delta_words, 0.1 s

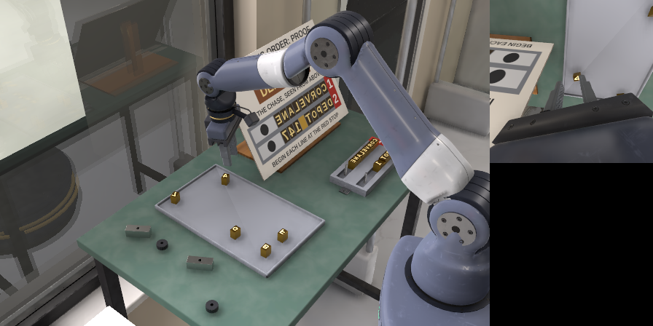R -48 782 1081, 10 99 6, -31 9 -95, 32. Base. Camera 874, -1 60 80, 100 2 0

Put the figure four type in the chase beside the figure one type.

R left 16 down 30 away 3 cw 3 B500500500
